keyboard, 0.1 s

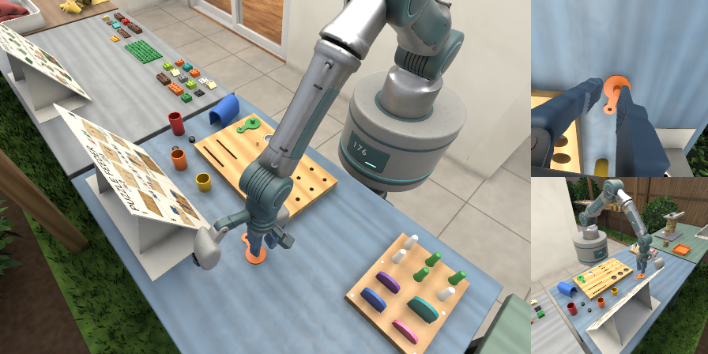R -14 681 325, -8 100 -3, -86 -8 -51, 28. Base. Camera 729, 1 78 63, 100 -1 0

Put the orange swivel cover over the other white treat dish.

> a4 f2
